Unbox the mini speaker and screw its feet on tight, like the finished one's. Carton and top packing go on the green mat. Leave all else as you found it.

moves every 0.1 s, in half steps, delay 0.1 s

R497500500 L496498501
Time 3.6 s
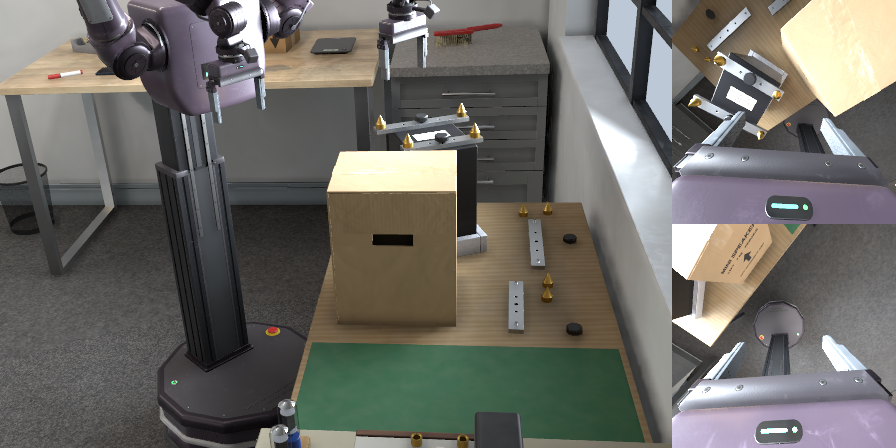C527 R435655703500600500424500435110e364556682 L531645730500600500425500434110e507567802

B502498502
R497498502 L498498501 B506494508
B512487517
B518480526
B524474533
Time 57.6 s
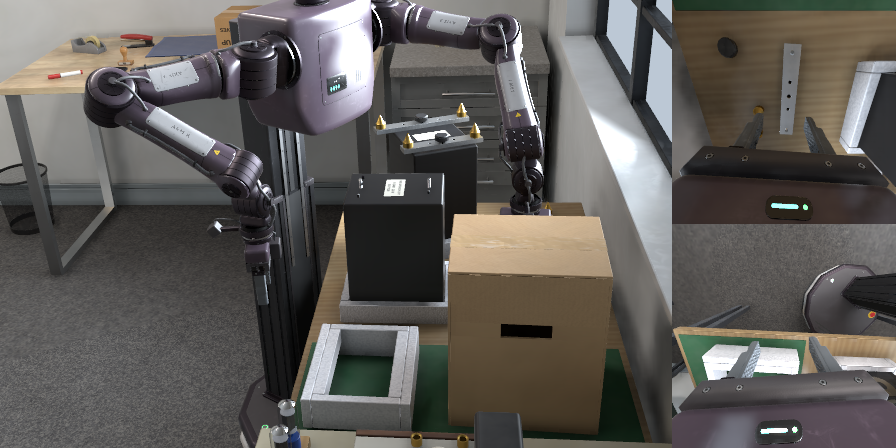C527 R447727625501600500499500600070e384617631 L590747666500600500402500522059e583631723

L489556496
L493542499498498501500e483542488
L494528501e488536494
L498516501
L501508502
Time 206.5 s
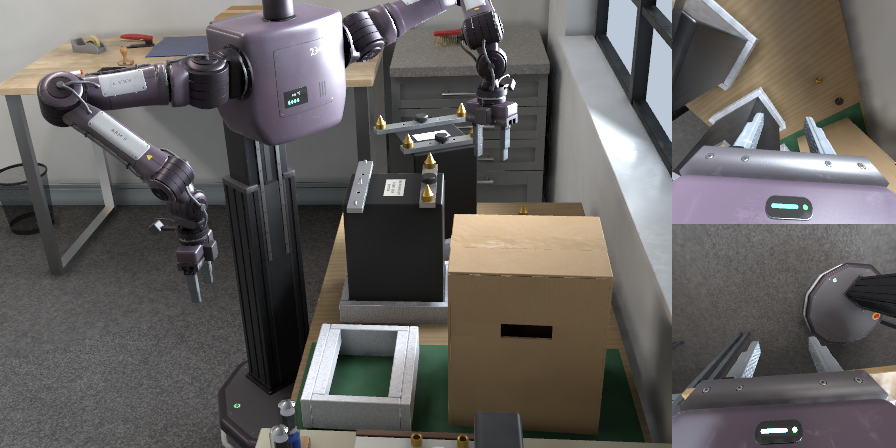C527 R410737646501600500519500598070e349627665 L578690700500599490574493433058e575605780

R500466503e500468497 L498466501e500466497
R500458503e500462497 L497458502e500460497
R500460503e502462496 L498460504e500460497
R498472501e502470493 L500470503e502468496
R498488501
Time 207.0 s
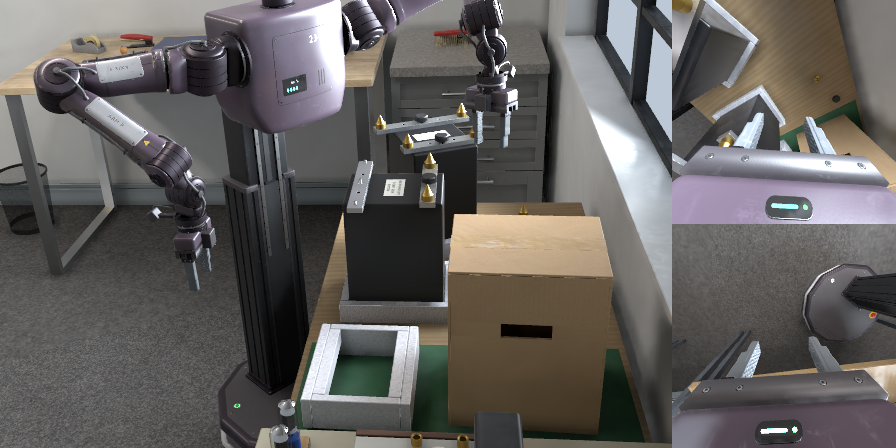C527 R410728647501600500519500598070e349617665 L578680701500599490574493433058e575595780

hold
hold
hold
hold
B501499500
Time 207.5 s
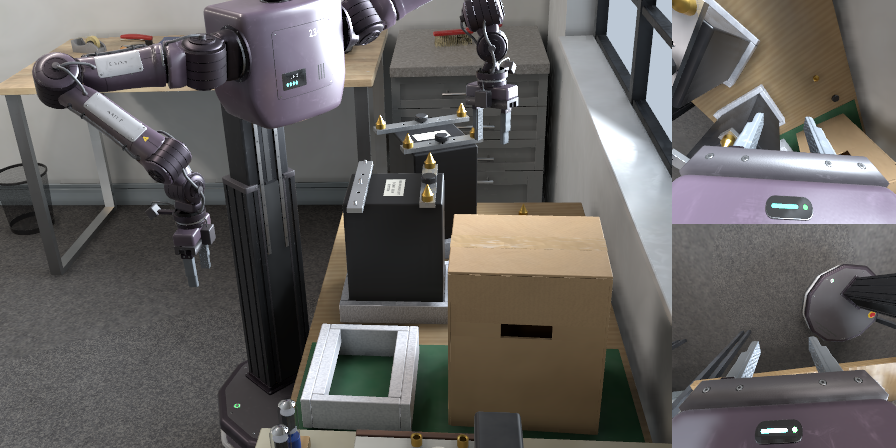C527 R410727646501600500519500598070e349617665 L578679700500599490574493433058e575595780

B505496501
B513489503
B523482505
B532475507
B538470509
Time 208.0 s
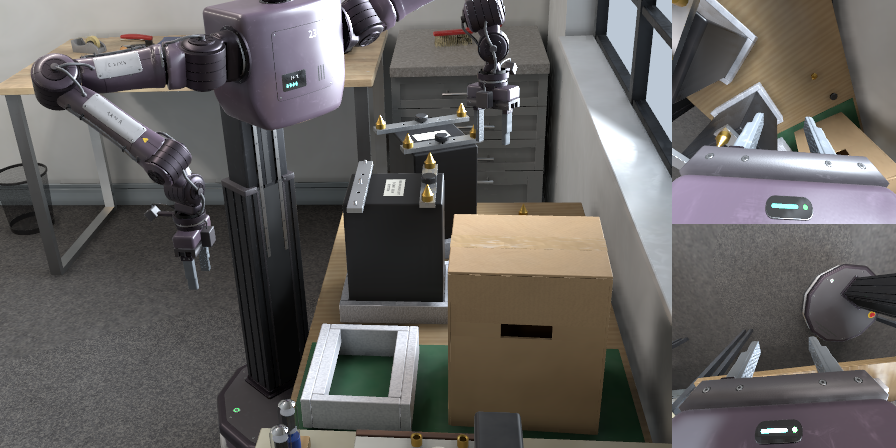C527 R411727638501600499518501598070e350617652 L578679694500599489575493434058e575595770

B544465510
B548462511
B550461512
B550461512
B549461511
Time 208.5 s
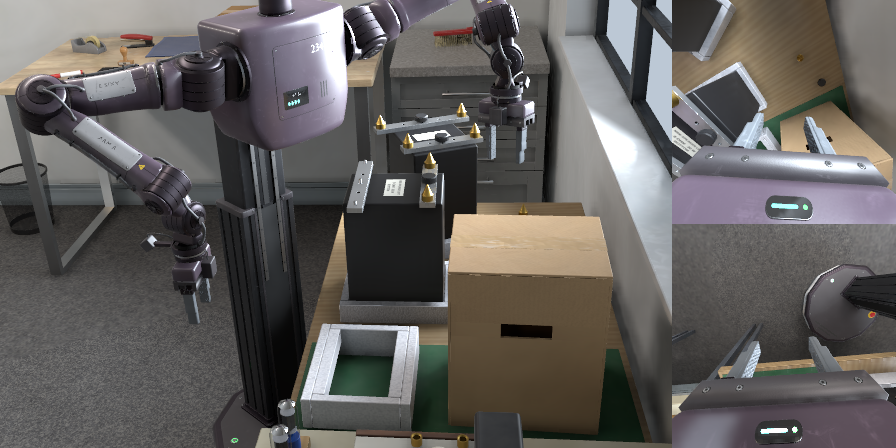C527 R416727602501600500514500599070e356617614 L582679665500599490578493437058e574595742

B546463510
B542467510
B536472509
B528477507
B520484504
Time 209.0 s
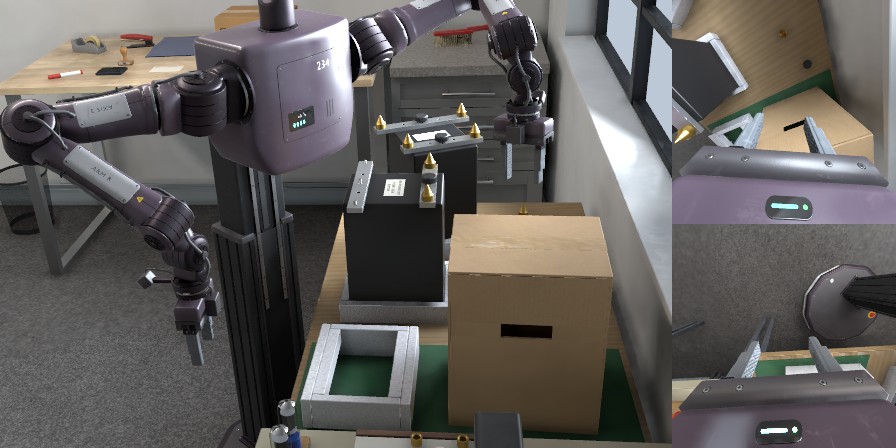C527 R423728571501600500510500600070e361617583 L585679640501600490580494440058e575595719

B512491502
hold
hold
hold
hold
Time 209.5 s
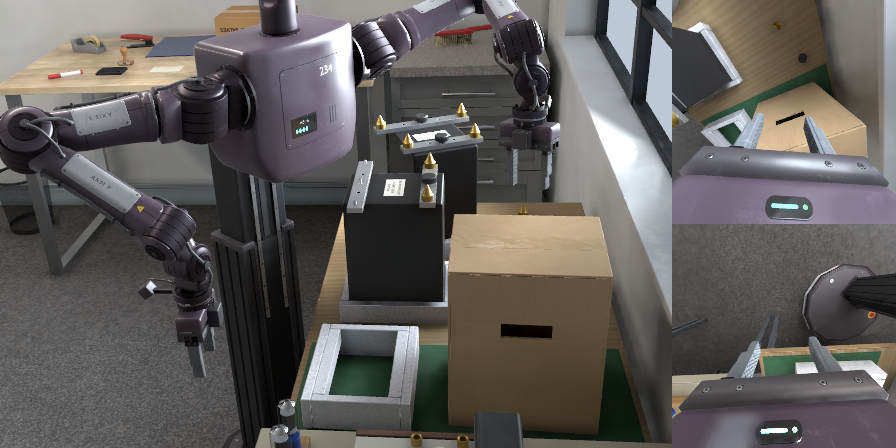C527 R424727567501600500509500600070e361617580 L586679637501599490580493441058e575595716

hold
L501484497498494501500
R498500501 L500468500498484501500
L499472503497476502500
L498486504497470502500
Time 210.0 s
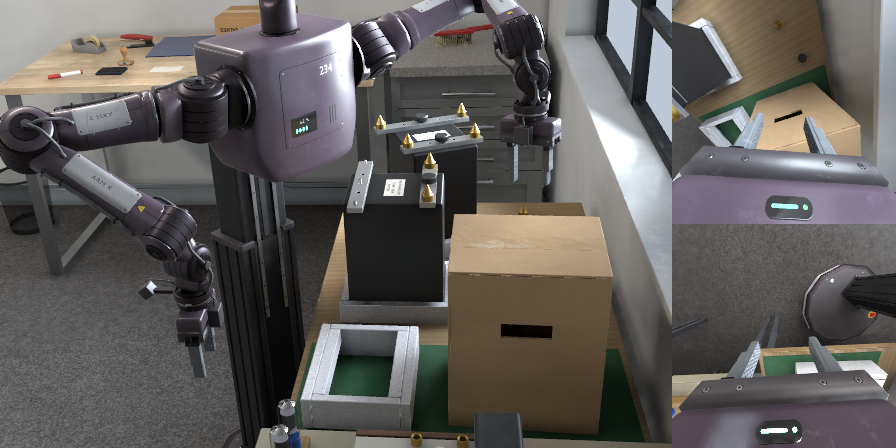C527 R424727566501600500509500600070e362617579 L586675636501599489585493448058e575595717

L501494502497466502500
L503498501498466504500
L502498499499466505500
L502498499498466504500
L501498502498466504500
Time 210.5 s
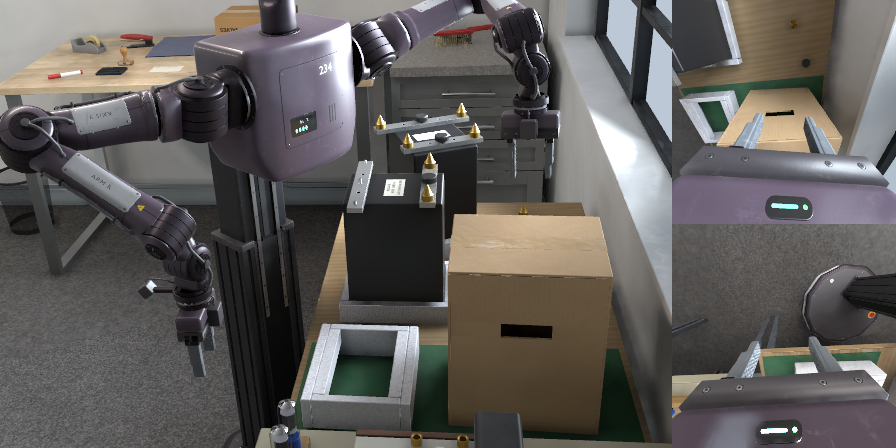C527 R424727566501600500509500600070e362617579 L587674636501599487597496477058e575596717

L500498504499466505500
L501498502499466505500e499494498
L503498501498466504500
L504498500499466503500
L503500501500466504500
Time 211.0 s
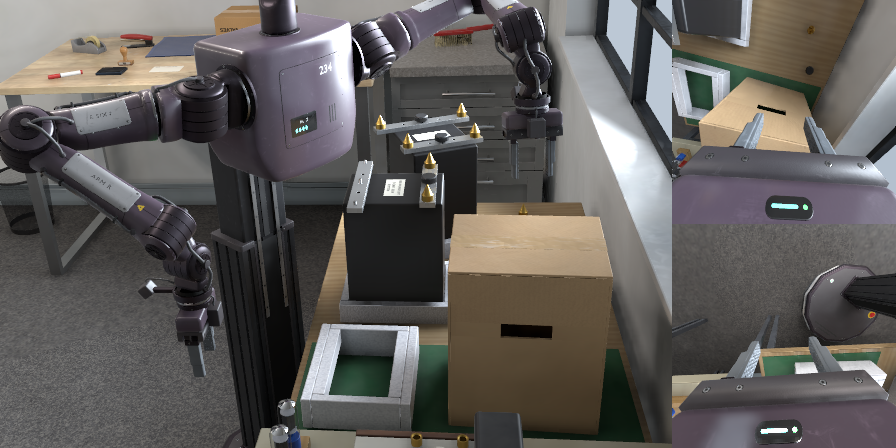C527 R424727566501600500509500600070e362617579 L588674636502599486599500510058e575596718

L503500501499466505500
L505500501499466505500
L507500503500466504500
L505504501500466504500
L505506501500466504500
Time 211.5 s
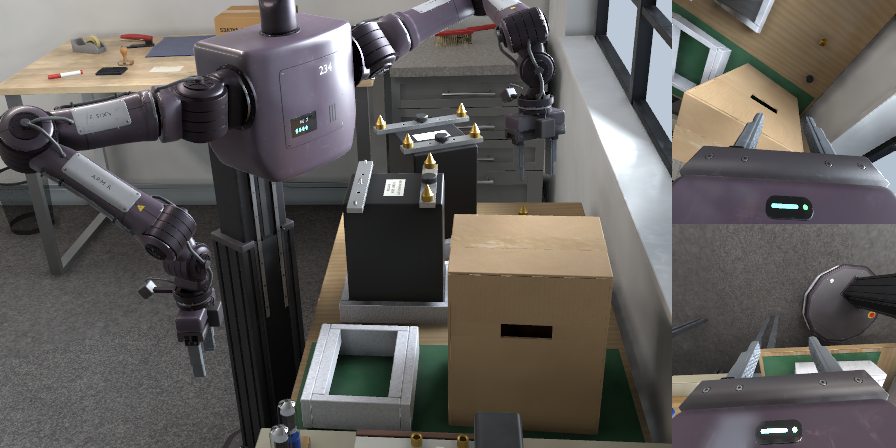C527 R424727566501600500509500600070e362617579 L589674635502599486591504542058e576597717

L508506502502466503500
L508510502502466503500
L508514502503468505500e504494484
L510516501505468504500
L513520502505466504500
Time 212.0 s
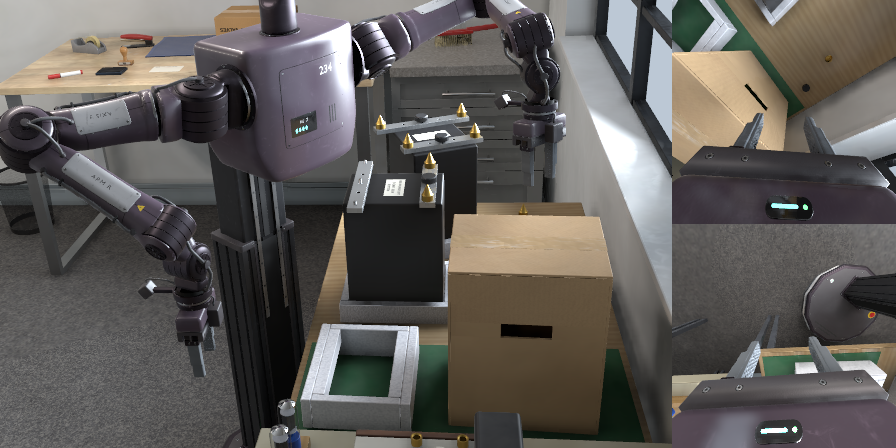C527 R424727566501600500509500600070e362617579 L592678635501599489572506569058e577597714

L513526502505466504500
L513528502504466502500
L514530503505466501500
L514534503505468501500
L514538503504468502500
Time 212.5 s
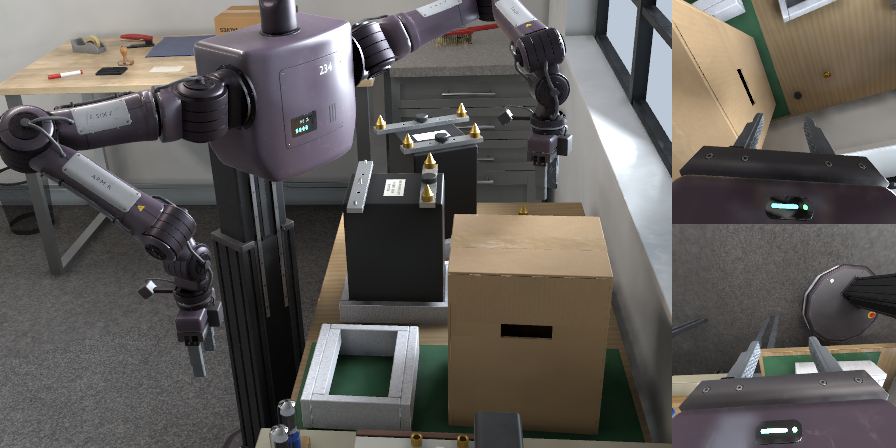C527 R424727566501600500509500600070e362617579 L596685635501600495546504589058e579599708

L514540503504466502500
L515542502504466502500
L515544502503466501500
L514546503503466501500e507512477
L513548502503466501500
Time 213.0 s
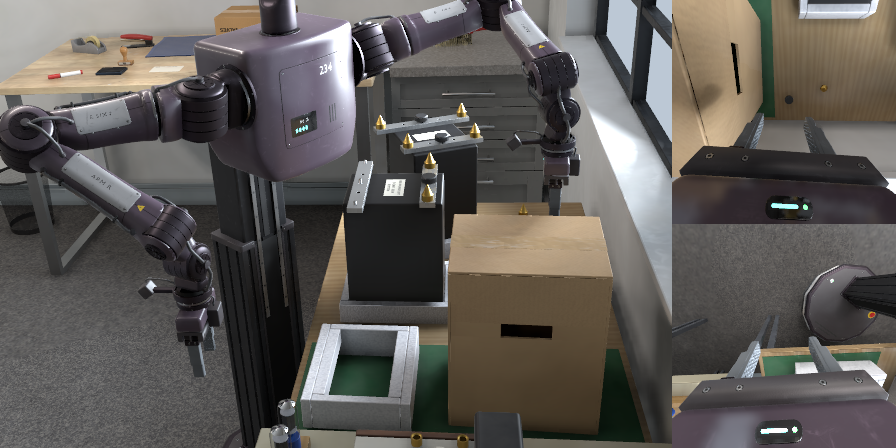C527 R424727566501600500509500600070e362617579 L600698635500600499515501599058e581603703

L514548501500466500500
L515550502500466500500
L514550503500466500500
L513550502500466500500e506538487
L513550502500466500500
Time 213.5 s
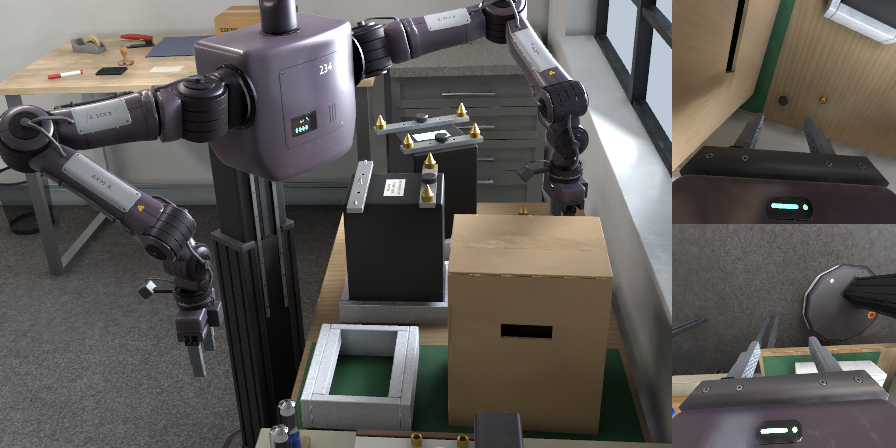C527 R424727566501600500509500600070e361617579 L604712635500600500482500598058e583611698

L513550502500466500500
L514550501500466500500
L513552502500466500500
L513552502499466498500
L511552503499466498500
